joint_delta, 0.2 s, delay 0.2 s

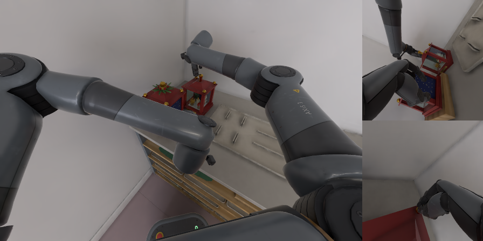R joints 88 42 -79 54 67 -62 40, 813 -233 181, 2 -14 -99, 100 -9 3, 0, tips 17 42 123, 24 52 125, 6 48 123, -13 41 63. L joints 103 30 -86 123 -150 97 -98, 457 -86 144, 61 21 -76, -74 48 -46, 17, tips 17 -23 124, 25 -69 125, 6 -44 75, -13 -40 67. Torso joints 543. Base. Camera 130 -15 519, 68 -13 -72, -18 -98 0

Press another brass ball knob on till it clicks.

R492492498488502509496500t500506498i499494498m500500501r500500500 L499500499497500496499499t500500499i500500500m500500500r500501500 B500500500
